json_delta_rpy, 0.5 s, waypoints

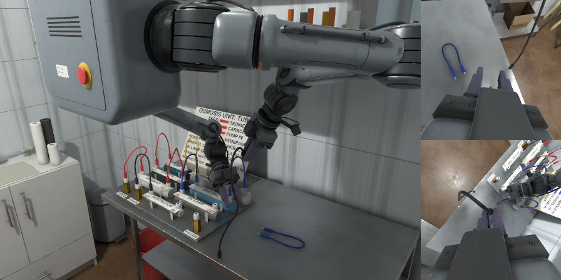R 333 -128 1228, -2 47 -88, 57 73 38, 12. L 399 -20 995, -30 -66 -69, -91 42 0, 36. Base. Camera -397 -657 1615, 69 64 -35, 67 -74 -3

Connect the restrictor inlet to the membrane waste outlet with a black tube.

{"right": {"position": {"x": -2.1, "y": -10.1, "z": 95.1}, "rotation": {"roll": -15.4, "pitch": 14.7, "yaw": -35.1}, "grip": 0.00}, "left": {"position": {"x": 0.0, "y": -0.3, "z": 0.5}, "rotation": {"roll": 0.5, "pitch": -0.1, "yaw": 0.4}}, "base": {"forward": 0.1, "left": 0.2, "turn_left": 0.0}}
